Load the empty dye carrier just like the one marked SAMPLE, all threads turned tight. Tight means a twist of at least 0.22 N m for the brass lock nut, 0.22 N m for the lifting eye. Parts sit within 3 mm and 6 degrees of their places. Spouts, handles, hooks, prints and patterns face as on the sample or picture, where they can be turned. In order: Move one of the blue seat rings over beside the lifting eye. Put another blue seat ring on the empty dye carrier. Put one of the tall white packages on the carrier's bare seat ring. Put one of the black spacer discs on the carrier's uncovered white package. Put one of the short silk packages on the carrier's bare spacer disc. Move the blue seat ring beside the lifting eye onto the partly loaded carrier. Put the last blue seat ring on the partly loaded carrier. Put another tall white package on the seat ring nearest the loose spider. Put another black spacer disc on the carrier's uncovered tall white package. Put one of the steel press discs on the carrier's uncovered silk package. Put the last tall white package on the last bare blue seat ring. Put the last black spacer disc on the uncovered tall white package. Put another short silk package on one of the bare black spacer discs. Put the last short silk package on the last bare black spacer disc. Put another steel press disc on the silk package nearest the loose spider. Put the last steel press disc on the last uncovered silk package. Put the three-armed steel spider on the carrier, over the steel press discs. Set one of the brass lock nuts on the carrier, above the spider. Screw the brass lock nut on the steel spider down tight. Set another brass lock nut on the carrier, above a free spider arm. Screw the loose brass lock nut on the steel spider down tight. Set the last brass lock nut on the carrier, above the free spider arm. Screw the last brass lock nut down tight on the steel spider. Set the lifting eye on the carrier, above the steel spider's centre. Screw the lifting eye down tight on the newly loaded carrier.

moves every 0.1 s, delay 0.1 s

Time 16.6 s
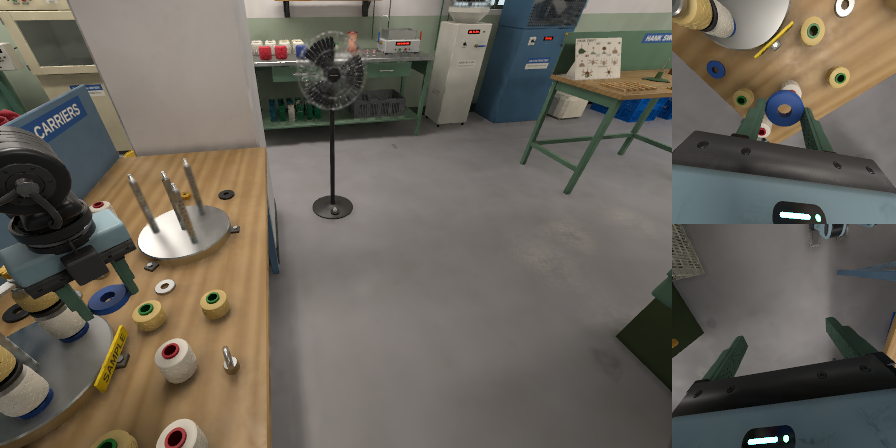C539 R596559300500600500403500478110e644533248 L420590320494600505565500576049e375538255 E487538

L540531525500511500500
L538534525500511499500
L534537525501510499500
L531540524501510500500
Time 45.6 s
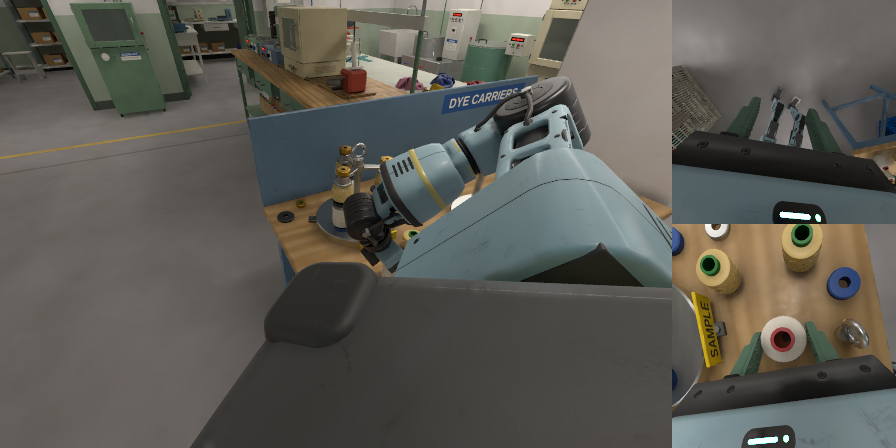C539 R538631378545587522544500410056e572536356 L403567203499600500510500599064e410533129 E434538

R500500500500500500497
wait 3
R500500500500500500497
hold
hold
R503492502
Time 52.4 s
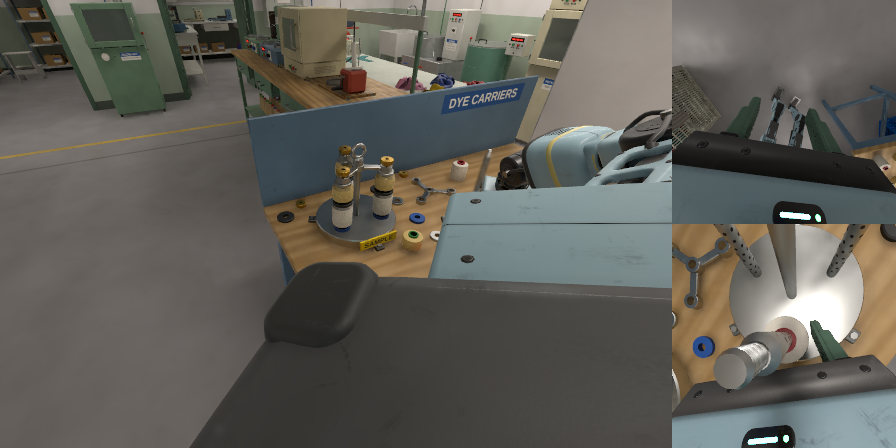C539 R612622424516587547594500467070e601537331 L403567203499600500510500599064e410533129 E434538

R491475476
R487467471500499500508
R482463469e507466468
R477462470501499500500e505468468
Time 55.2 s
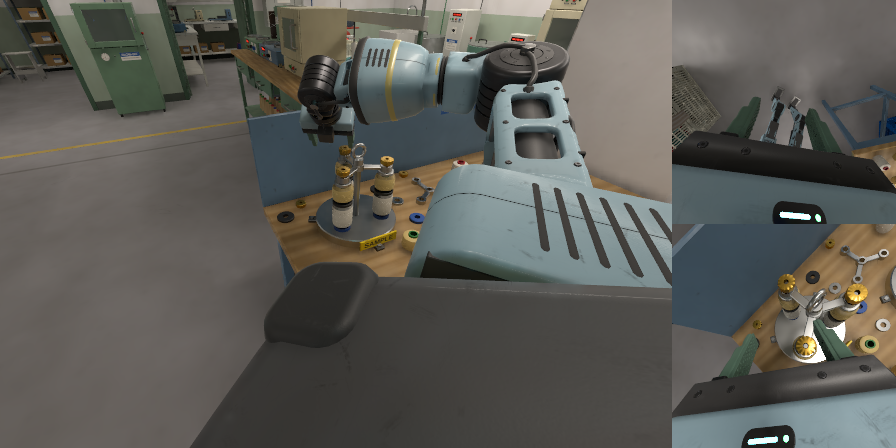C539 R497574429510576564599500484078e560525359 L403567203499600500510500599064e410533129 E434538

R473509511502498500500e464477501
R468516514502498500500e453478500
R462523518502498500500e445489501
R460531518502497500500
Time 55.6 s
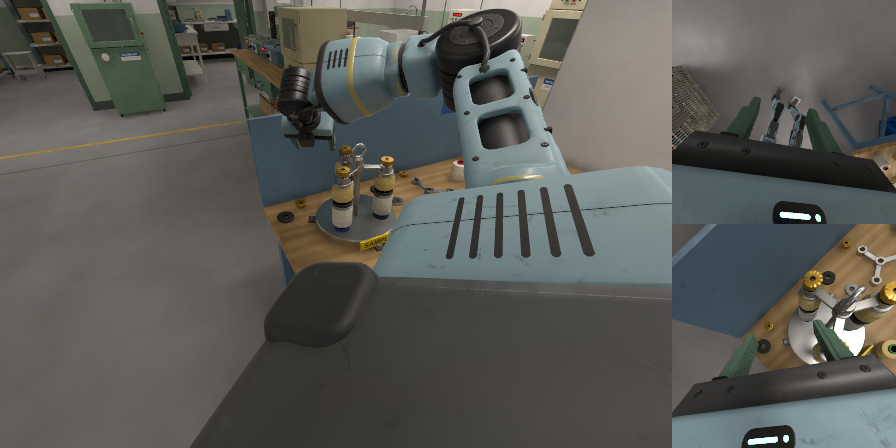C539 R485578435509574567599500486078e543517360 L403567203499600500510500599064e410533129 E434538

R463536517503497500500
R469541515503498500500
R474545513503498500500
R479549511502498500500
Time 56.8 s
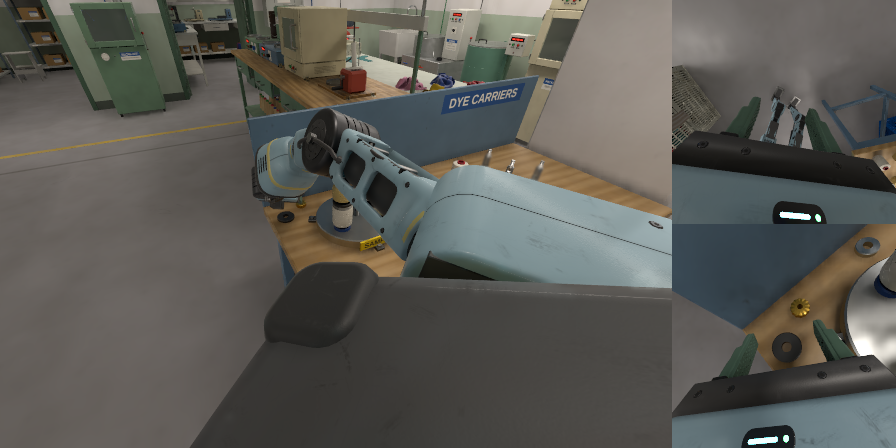C539 R461627446505570572600500493078e501547359 L403567203499600500510500599064e410533129 E434538

hold
hold
R500493494
R499486488500498500500
R498484488500493500500
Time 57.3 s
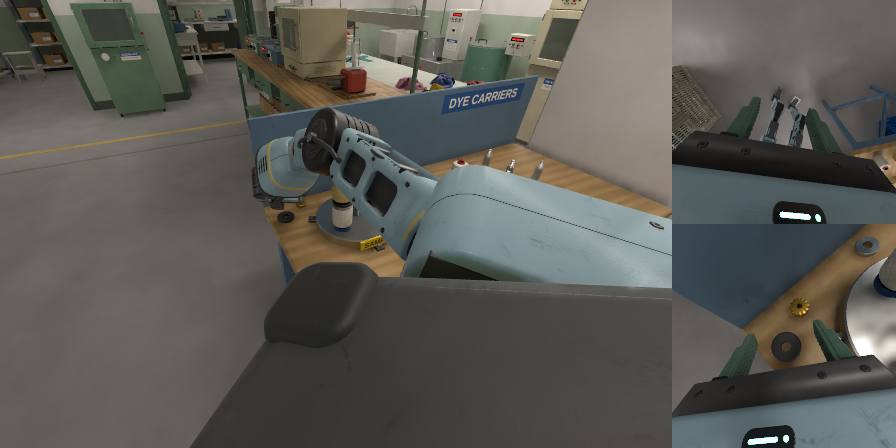C539 R461626445505569572600500493078e502545359 L403567203499600500510500599064e410533128 E434538

R498486491500489500500
R497485496500485500500
R497484501500481500500
R498492507500480500500
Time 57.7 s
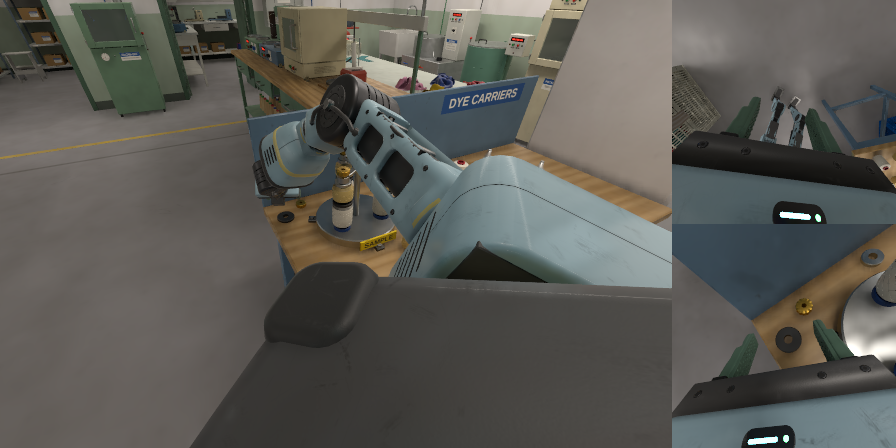C539 R460619441494569572600500508078e509535361 L403567203499600500510500599064e410533129 E434538

R498502511500481501500
R498511509500482500500
R498515505500485500500
R498518502500491500500
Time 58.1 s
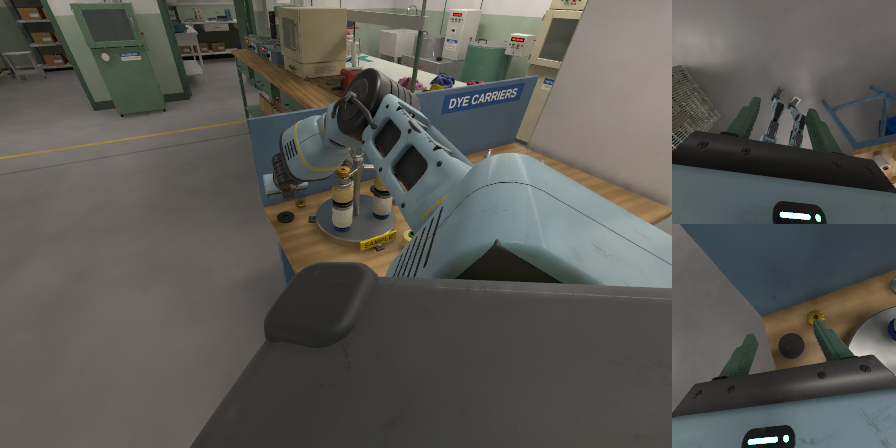C539 R459619445474569567593500536078e515535363 L403567203499600500510500599064e410533129 E434538

R499518501
R500512500500499500500
hold
R500500500
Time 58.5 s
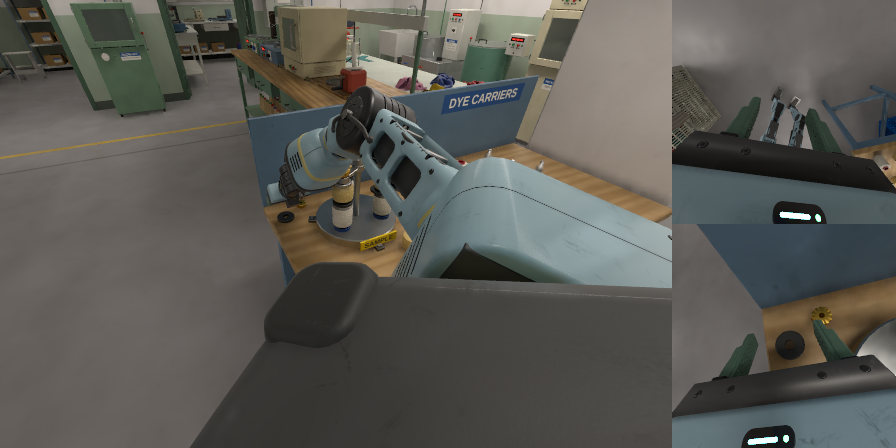C539 R458626445469569565590500544078e515540363 L403567203499600500510500599064e410533129 E434538

hold
hold
R500509501
R500519501
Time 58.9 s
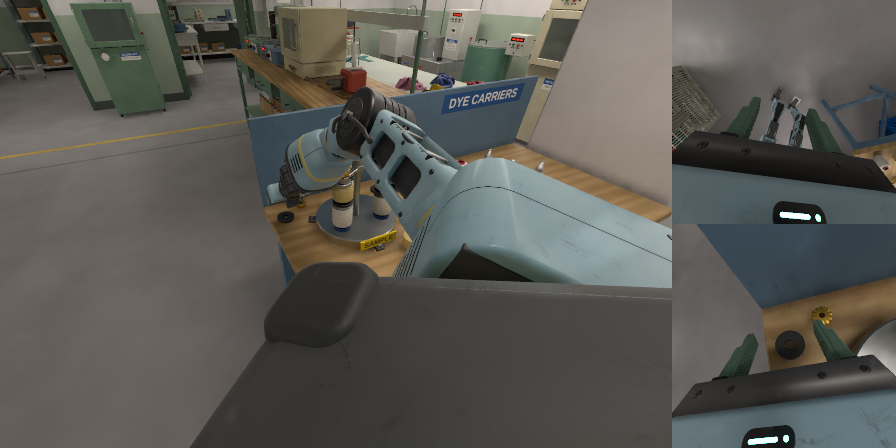C539 R458626445469569565590500544078e515541363 L403567203499600500510500599064e410533129 E434538

R500527501
R499528501
R500523501e488519496
R500514500e485509495
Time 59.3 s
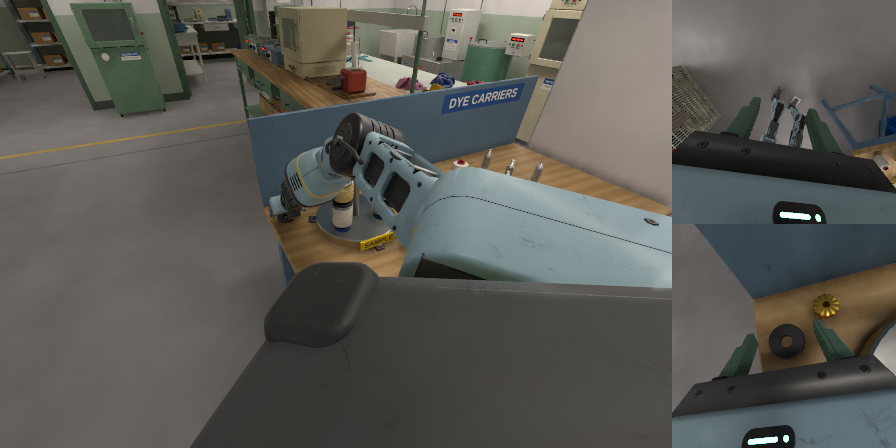C539 R458638445469570565590500544078e512549362 L403567203499600500510500599064e410533129 E434538

R499506500
hold
hold
R501499500500500500460
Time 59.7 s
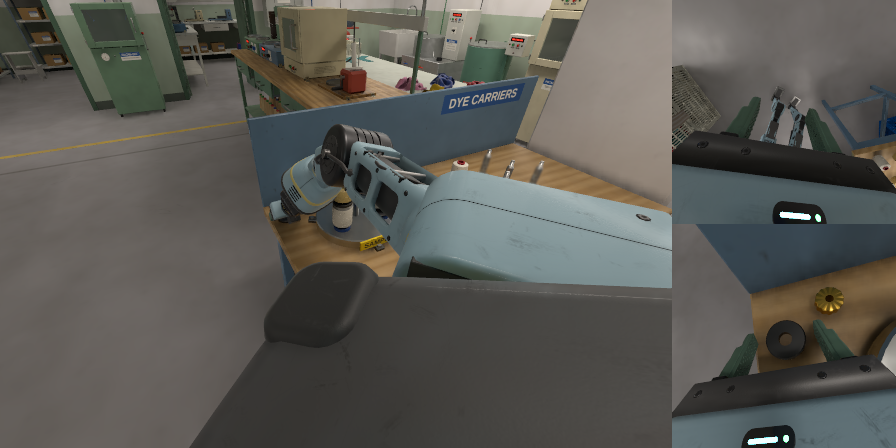C539 R458640446468569565590500544078e508552361 L403567203499600500510500599064e410533129 E434538

R501499500500500500460
R500500500500500500460
R500501500500500500460
R500501500500500500490
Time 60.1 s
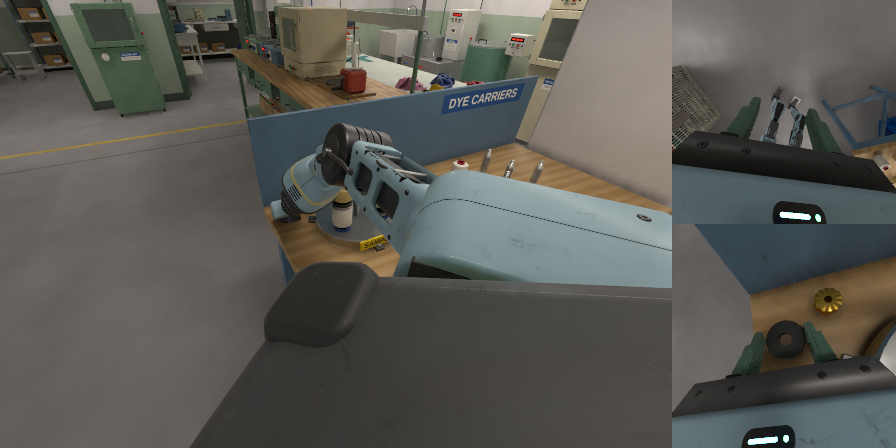C539 R458640446468569565590500544055e508552361 L403567203499600500510500599064e410533129 E434538

R500501500500500500490
R500501500500500500490
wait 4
R500491500
R500480500
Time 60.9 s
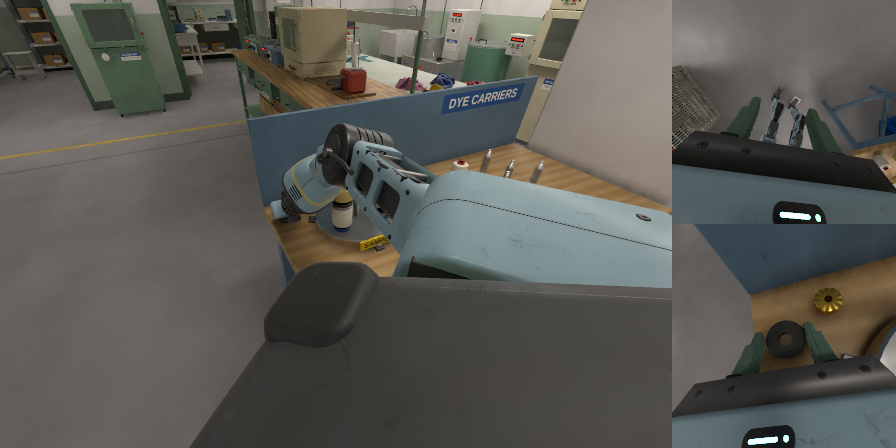C539 R458640446468569565590500544055e508552361 L403567203499600500510500599064e410533129 E434538

R500464500
R501454499e500456498
R503448498500499500500e497450494
R506447498500498500500e495449490
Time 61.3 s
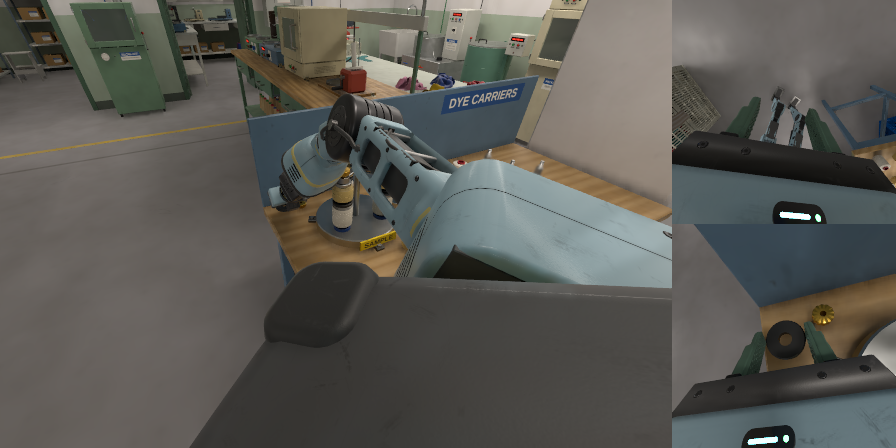C539 R458627446468569565590500544055e510539361 L403567203499600500510500599064e410533129 E434538

R510447498499498500500e495450486 Le499500500
R515448498
R520449498500499500500
R524450497501498500500
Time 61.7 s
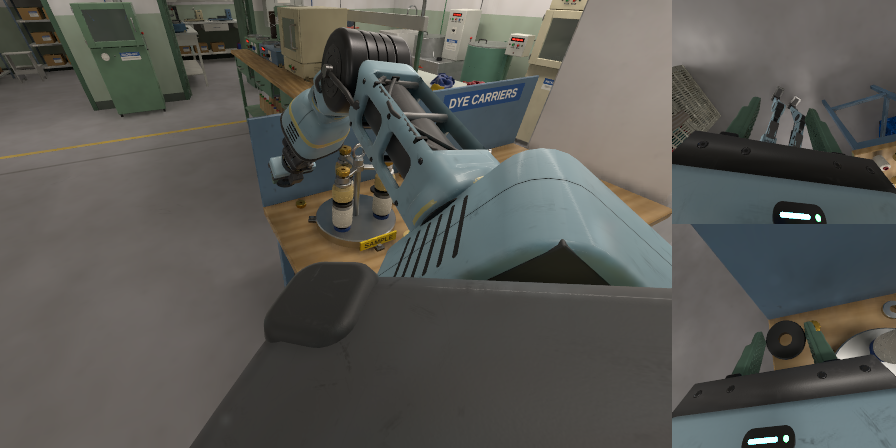C539 R462604445466570563589501546055e508518356 L403567203500600500510500599064e410533129 E434538

R530455495500498500500e513462484
R534459494500498500500e516466484
R538463494500497499500e525470486
R541467494e531473488
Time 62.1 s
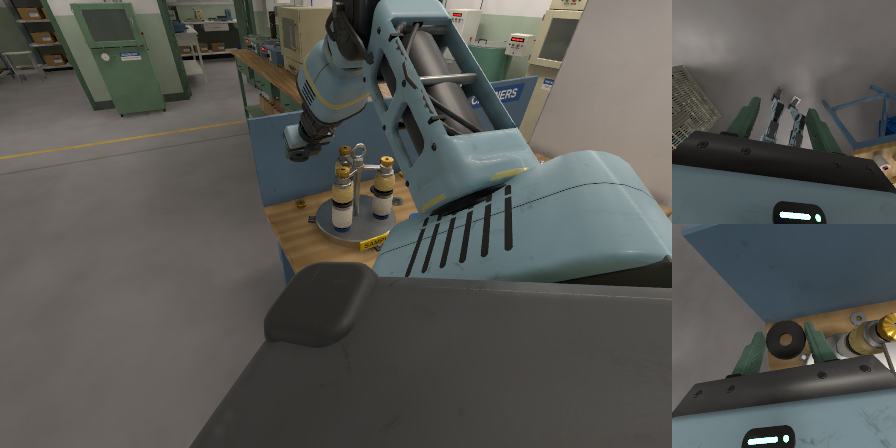C539 R475584443464569563587501549055e514501349 L403567203499600500510500599064e410533129 E434538

R544470494499498500500
R546475493499497500500
R547479493500497500500
R548479493500498500500
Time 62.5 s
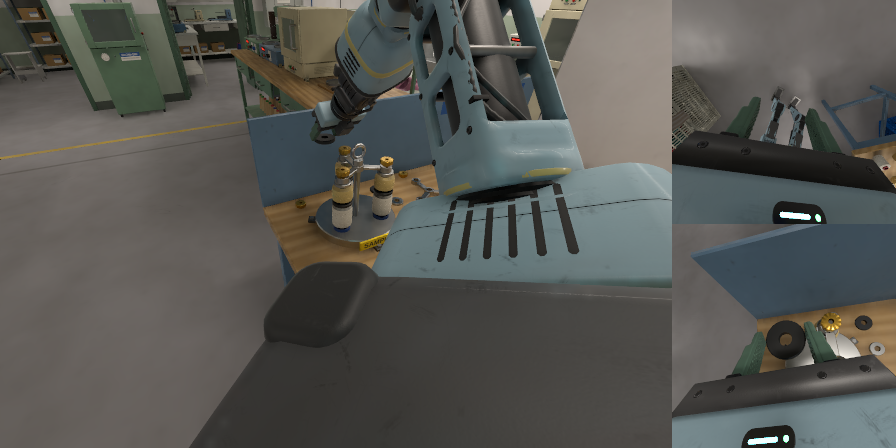C539 R494571440462570561585500552055e527491343 L403567203499600500510500599064e410533129 E434538

R550482493500498500500e531489488
R551485492500498500500
R552488492500498500500
R552489493500498500500
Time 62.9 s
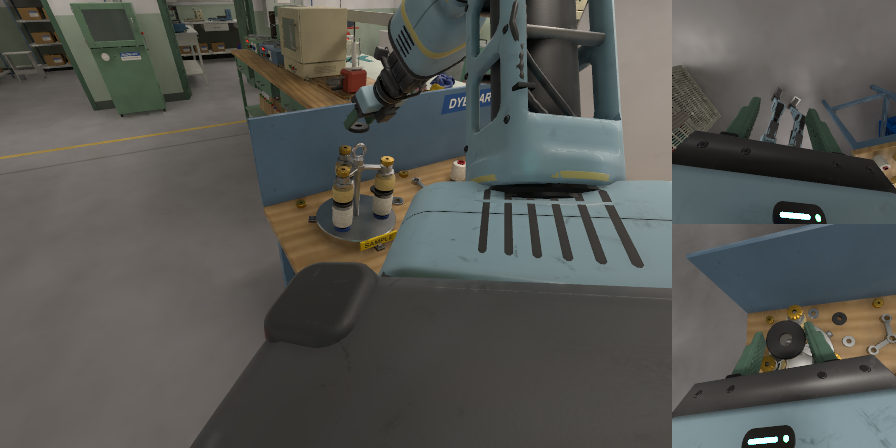C539 R516563437460569560584500555055e541485338 L403567203500600500510500599064e410533129 E434538

R552491493500498500500
R552493493500498500500e527501493
R553494493500498500500e528503494
R554496493500498500500
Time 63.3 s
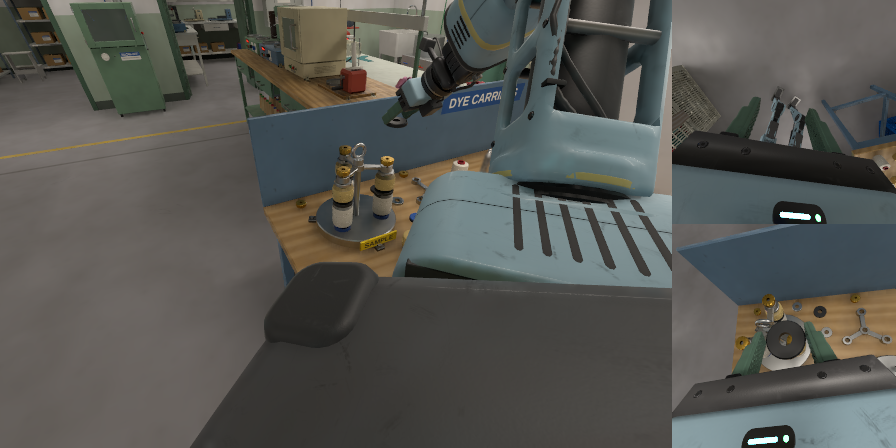C539 R538558434458569559582500557055e552484334 L403567203499600500510500599064e410533129 E434538

R553498493500498499500
R553500492500497500500
R553501492
R553503493500498500500
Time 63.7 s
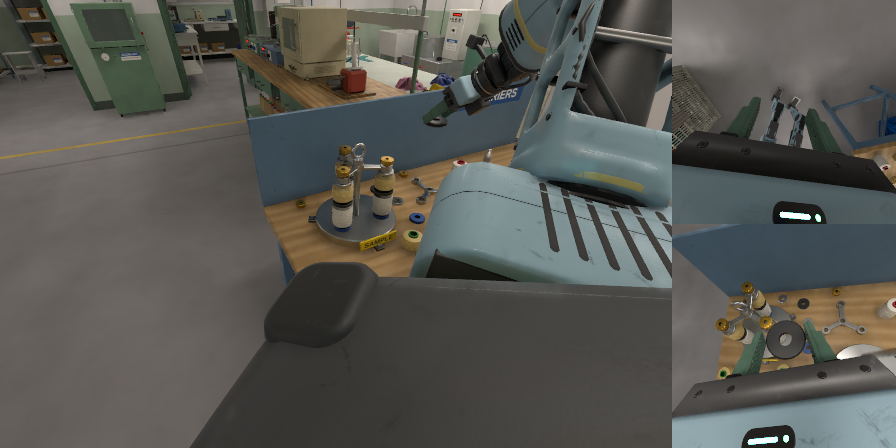C539 R562557430456569557580500561055e563487333 L403567203499600500510500599064e410533129 E434538

R553506493500498499500
R553509493500498500500
R552513493500498500500
R550517493500498500500
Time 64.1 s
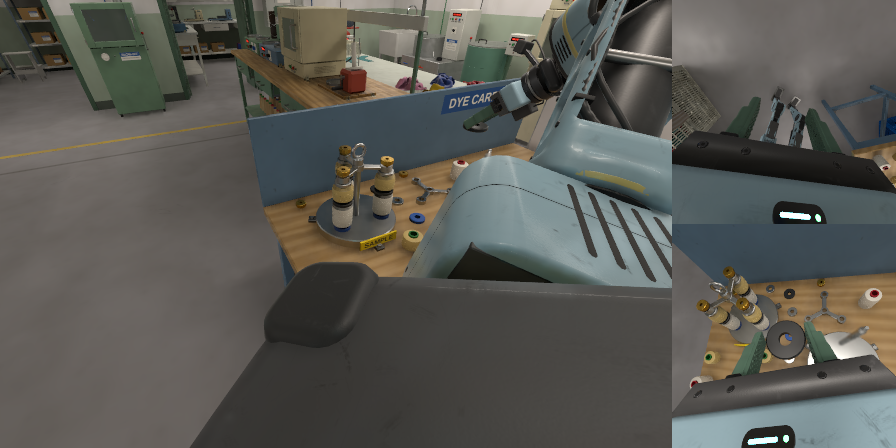C539 R585560427454569556578500563055e573495334 L403567203499600500510500599064e410533129 E434538

R547523494e529534504
R543530495501499500500
R532538496
R520541498500499499500
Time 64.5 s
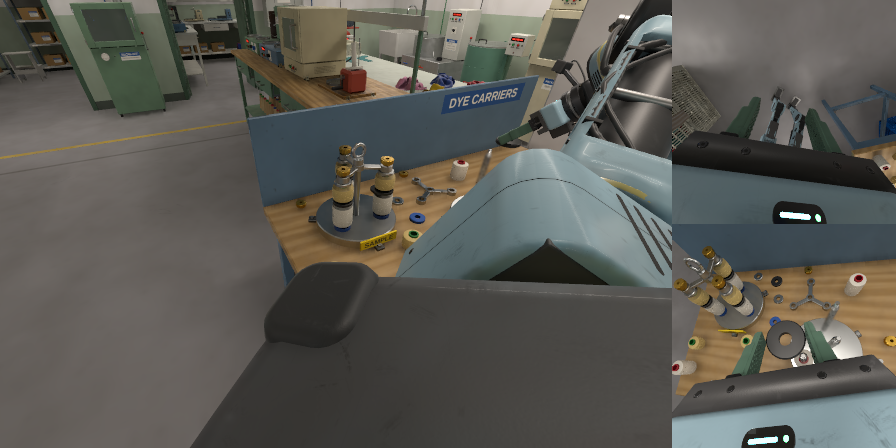C539 R606569424453569555576501565055e586509336 L403567203500600500510500599064e410533129 E434538

R509535499
R503525500
R501513499
hold
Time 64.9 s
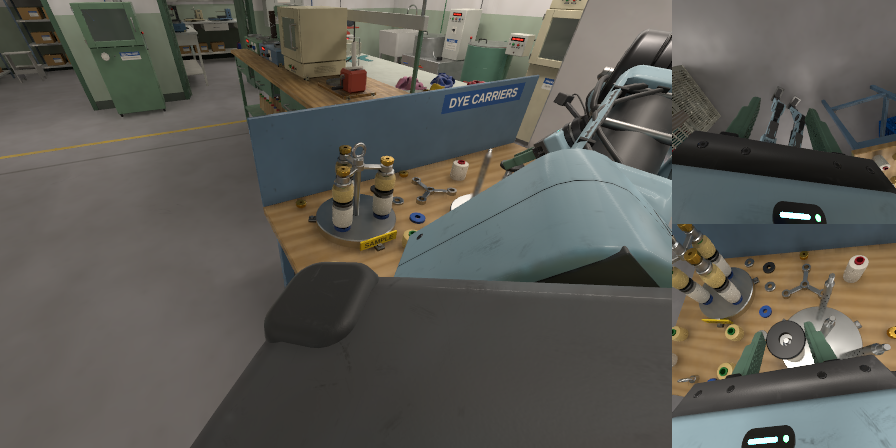C539 R611585423452569554575500566055e590521339 L403567203499600500510500599064e410533128 E434538

R500500500
hold
hold
hold
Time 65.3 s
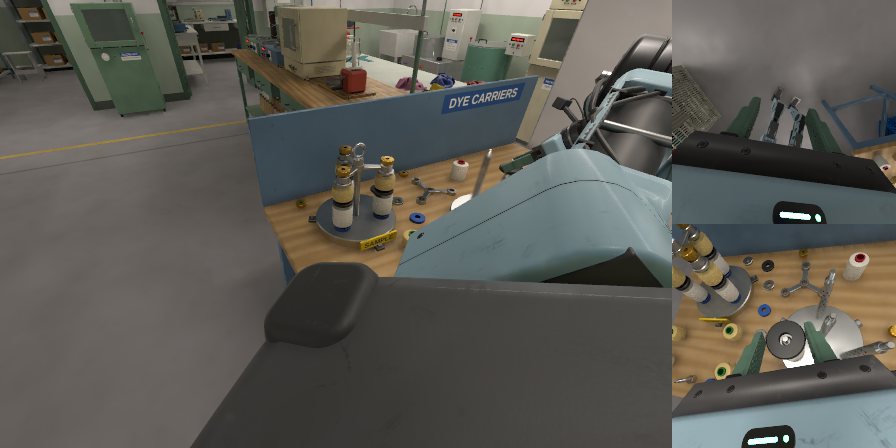C539 R611585423453569554575500566055e589520339 L403567203499600500510500599064e410533129 E434538

R498505501
R496511501
R497514501
R499513501
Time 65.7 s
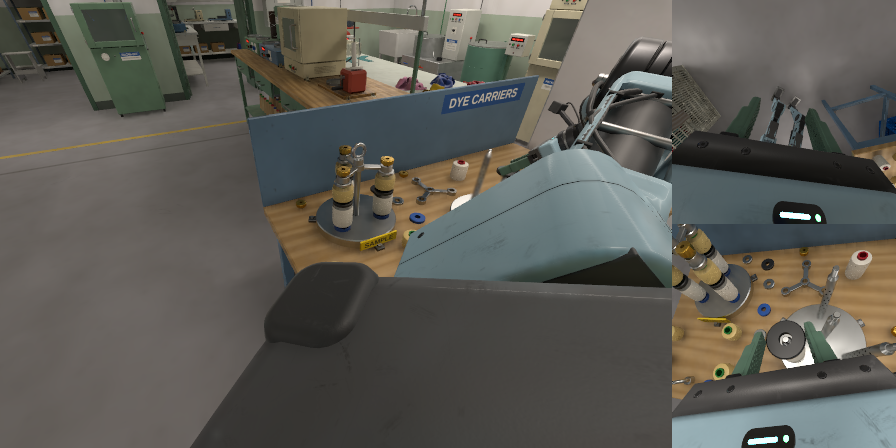C539 R610588423453569554575500566055e589521339 L403567203499600500510500599064e410533129 E434538

R500513500
R500515500
R499523500e505514501
R499530501
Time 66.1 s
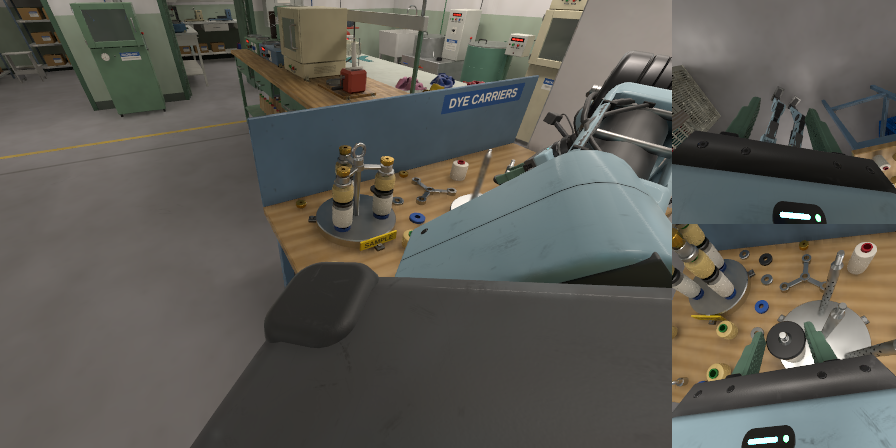C539 R610595424453570554575500566055e590525340 L403567203499600500510500599064e410533129 E434538

R499533501
R499532501
R499523501
R499514501
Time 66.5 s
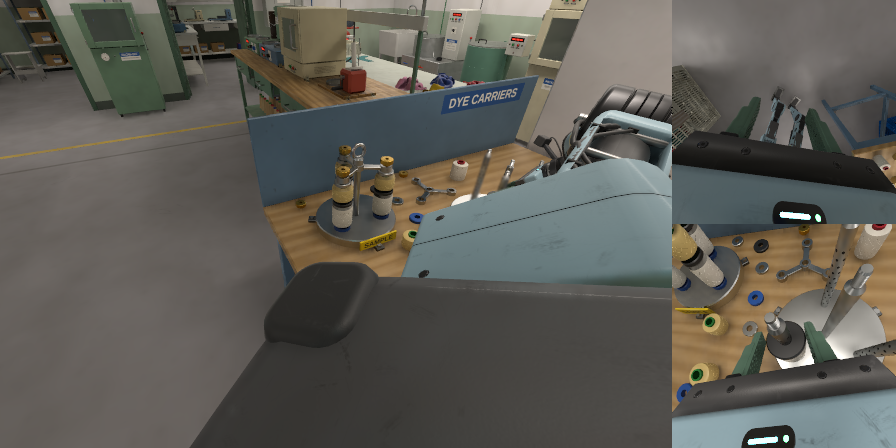C539 R610608424453569554575500566055e591534342 L403567203499600500510500599064e410533129 E434538

R499507501
hold
hold
hold
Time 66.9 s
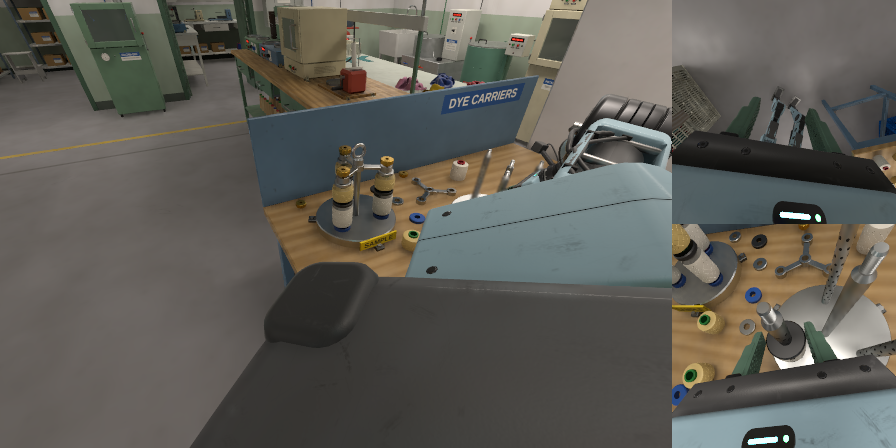C539 R610611424453570554575500566055e591537342 L403567203499600500510500599064e410533129 E434538

R499500501500500500514
hold
hold
hold
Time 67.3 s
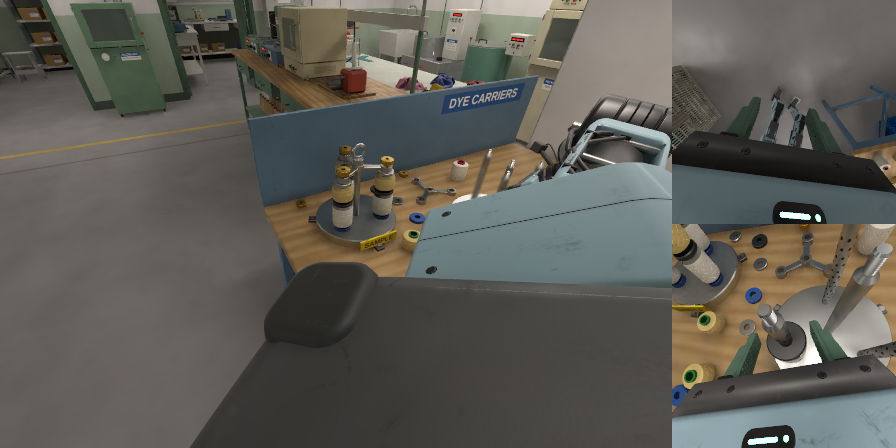C539 R610611424453570554575500566069e591537342 L403567203499600500510500599064e410533129 E434538

hold
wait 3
R501500499
hold
hold
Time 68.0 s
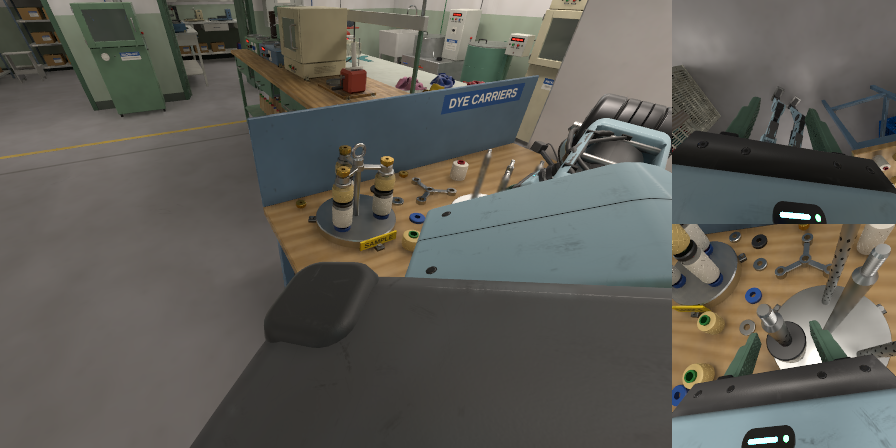C539 R610611424453570554575500566069e591537342 L403567203499600500510500599064e410533129 E434538

hold
R506496493
R512492485500499500500
R518488473499494499500
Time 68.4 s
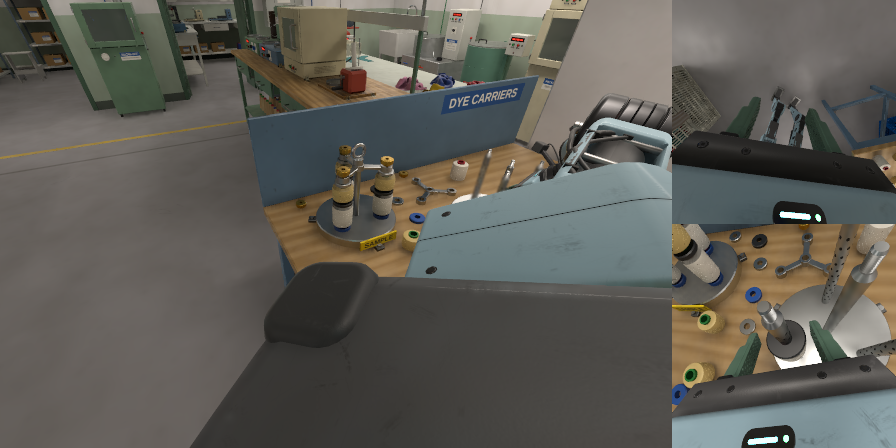C539 R611610422453570554575500566069e592536341 L403567203499600500510500599064e410533128 E434538

R518486465498489498504e512492486
R509486460497485497500
R496490459497482497500
R482495463497481497500
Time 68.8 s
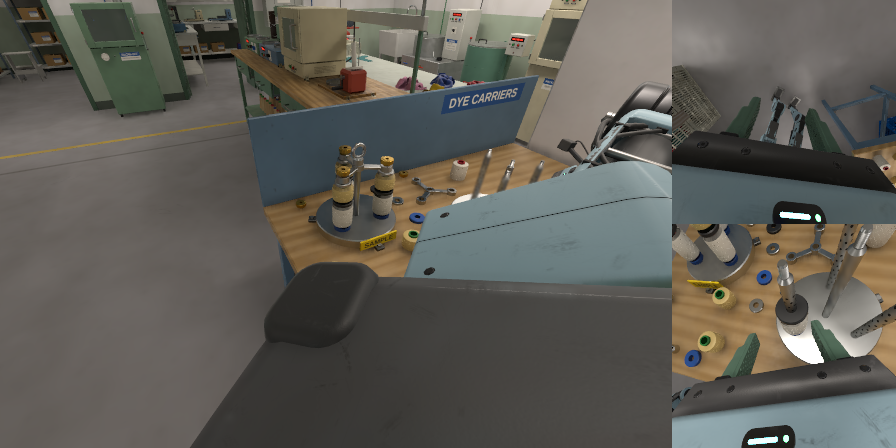C539 R617605409448572546566500575073e596531336 L403567203499600500510500599064e410533129 E434538

R472500468497481496500
R465504472497480496500e489474501
R462506476498480496500e484477505
R462508480498481495500e477480513
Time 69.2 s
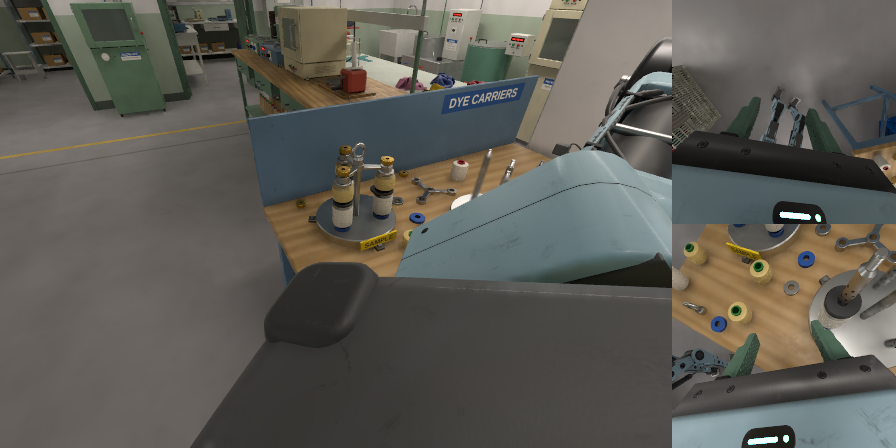C539 R607604395442577527542500591073e593519335 L403567203499600500510500599064e410533129 E434538

R462510482498481495500e471484518
R462511483499481496500e470488518
R462513484499481496500e470490517
R463515486500481495500e470493517
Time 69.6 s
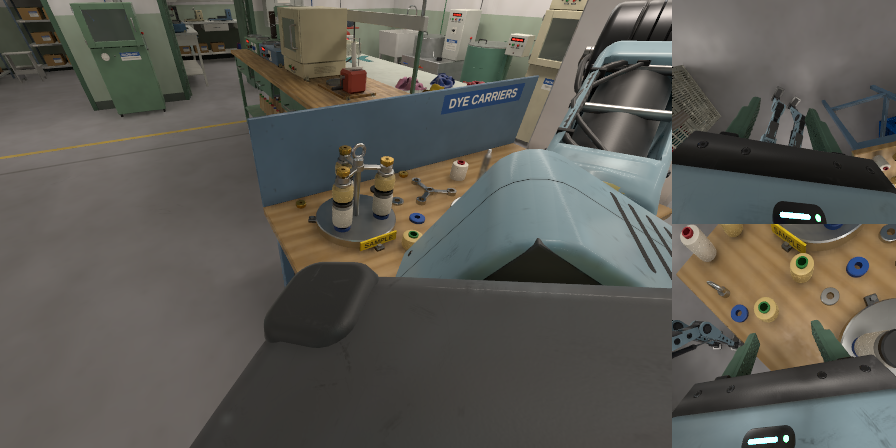C539 R590608387443582509514500599073e581512341 L403567203499600500510500599064e410533129 E434538

R464517487500482495500e471495516
R466522488500484496500e478501514
R470526490500487497500e482506513
R481526494500492498500e489512512
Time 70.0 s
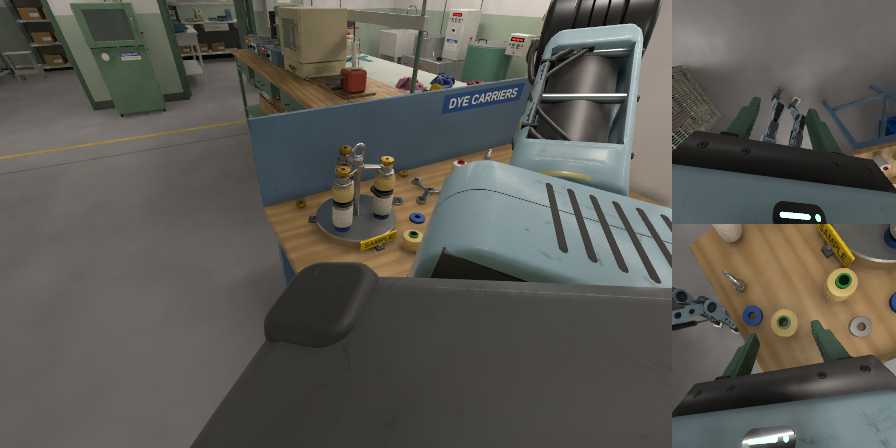C539 R575616381449586494488500599073e570510348 L403567203499600500510500599064e410533129 E434538

R492522497
R498512499
hold
R500500501
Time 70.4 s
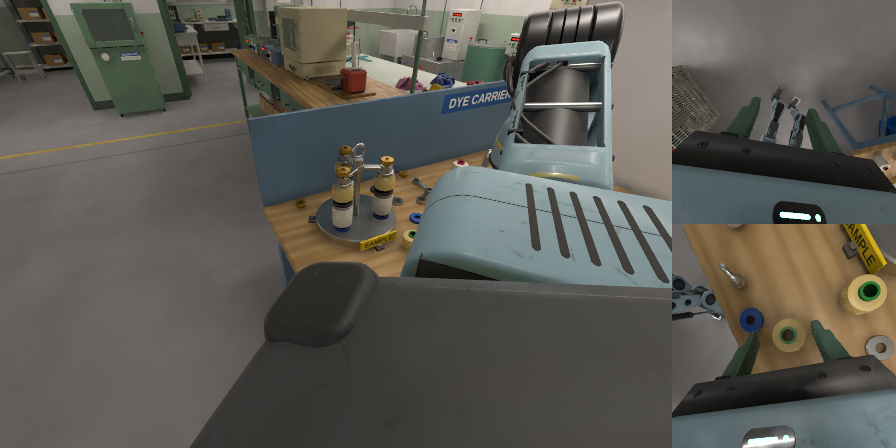C539 R569625379451587490481500598073e567514351 L403567203499600500510500599064e410533128 E434538

hold
hold
hold
R499508501500500500497
